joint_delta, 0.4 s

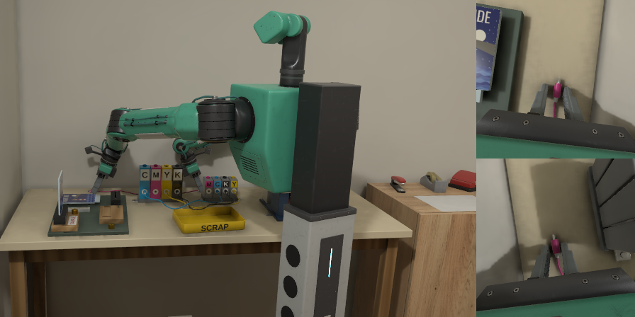R joints 85 -1 -118 53 -83 88 -16, 664 -50 17, -15 -39 -91, -94 35 0, 20. L joints 81 21 -110 42 76 -69 97, 812 358 15, 15 38 -91, 93 -38 0, 27. Torso joints 650. Base. Camera -1183 1019 637, 81 -55 -22, -55 -83 6

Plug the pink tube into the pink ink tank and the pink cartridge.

R498501499501499499500480 L499498499495498500499473 B500500500
